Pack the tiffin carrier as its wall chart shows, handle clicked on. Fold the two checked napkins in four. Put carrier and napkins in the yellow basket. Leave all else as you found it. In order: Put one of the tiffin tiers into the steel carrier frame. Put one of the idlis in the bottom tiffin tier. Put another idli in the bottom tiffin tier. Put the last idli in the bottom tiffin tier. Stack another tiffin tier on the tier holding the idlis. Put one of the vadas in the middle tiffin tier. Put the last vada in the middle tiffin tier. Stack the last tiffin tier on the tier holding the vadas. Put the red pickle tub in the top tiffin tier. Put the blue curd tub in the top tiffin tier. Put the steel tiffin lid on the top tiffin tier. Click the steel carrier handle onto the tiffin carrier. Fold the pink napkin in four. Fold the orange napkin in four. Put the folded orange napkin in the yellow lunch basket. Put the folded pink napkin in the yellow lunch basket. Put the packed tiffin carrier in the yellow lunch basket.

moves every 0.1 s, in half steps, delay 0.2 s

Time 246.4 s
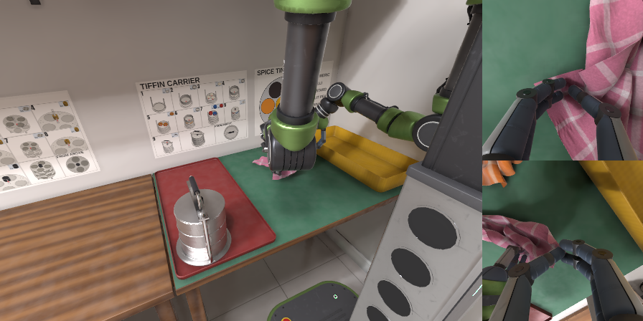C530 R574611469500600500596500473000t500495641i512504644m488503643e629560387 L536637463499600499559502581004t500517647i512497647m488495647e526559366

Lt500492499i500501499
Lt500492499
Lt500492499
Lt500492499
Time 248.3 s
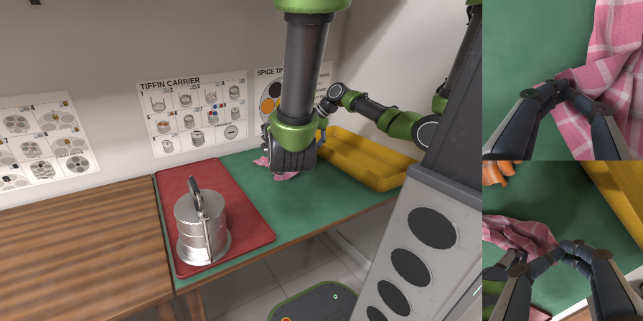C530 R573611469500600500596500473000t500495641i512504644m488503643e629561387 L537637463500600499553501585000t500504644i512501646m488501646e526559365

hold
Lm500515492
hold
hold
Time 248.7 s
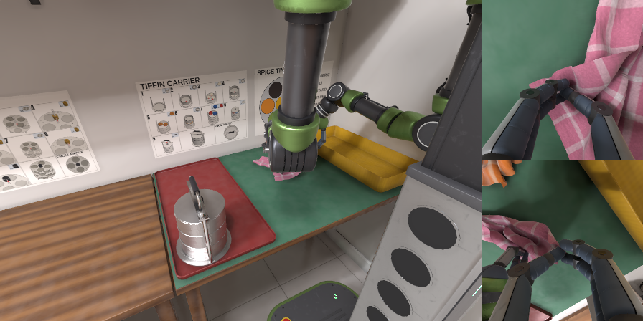C530 R573611469500600500596500473000t500495641i512504644m488503643e629560387 L538637463499600499547501588000t500504644i512501646m488501646e527559364

Lt500508501i500493500m500493500
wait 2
Li500493500m500493500
Li500493499m500493499
Li500493500m500493500
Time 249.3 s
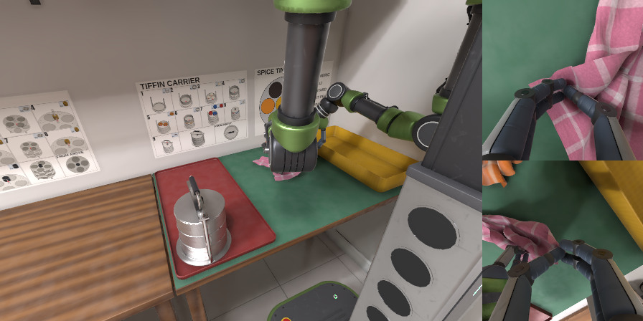C530 R573611469500600500596500473000t500495641i512504644m488503643e629560387 L538637463499600499547501588000t500511645i512496645m488496646e527559364

Li500491501m500491501
Li500490502m500490502
Li500490501m500490501
Li500490501m500490501
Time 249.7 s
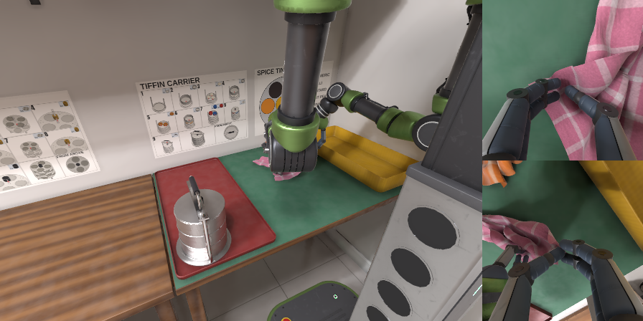C530 R573611469500600500596500473000t500495641i512504644m488503643e629560387 L538637463499600499547501588007t500512645i512488645m488488645e527559364

Li500490501m500490501
Li500489500m500489500
Li500489500m500490500
Li500490500m500490500
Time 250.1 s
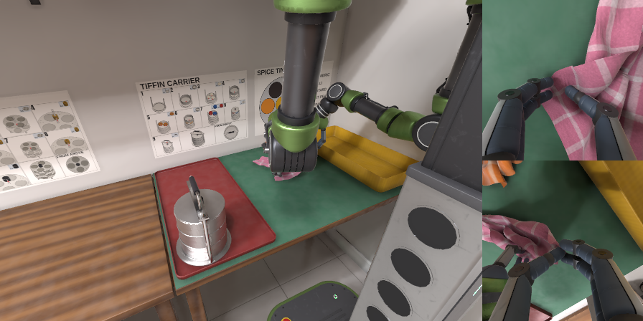C530 R573611469500600500596500473000t500495641i512504644m488503643e629560387 L538637463499600499547501588019t500512645i512476647m488476647e527559364

Li500492500m500492500
Lm500495500
hold
hold
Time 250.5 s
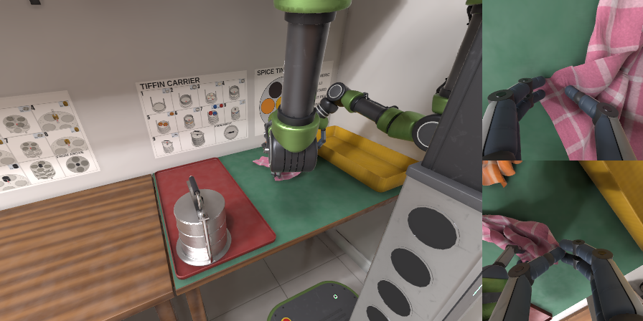C530 R573611469500600500596500473000t500495641i512504644m488503643e629560387 L538637463499600499547501588030t500512645i512465647m488465647e527559364

hold
L501500498498500499500
L505502499497500501500
L507506500
L507510500497500501500
L504512500
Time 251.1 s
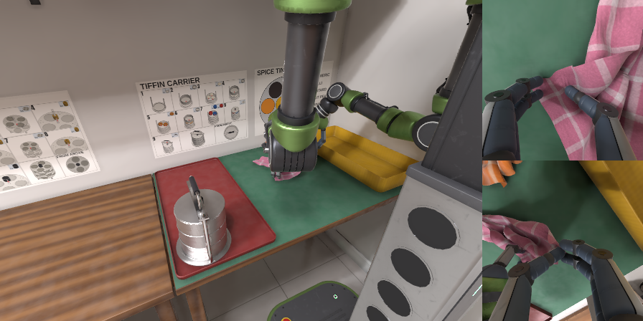C530 R573611469500600500596500473000t500495641i512504644m488503643e629560387 L538637463499600498547502588033t500512645i512462647m488463647e527559365

L502510497
hold
L501506494
hold
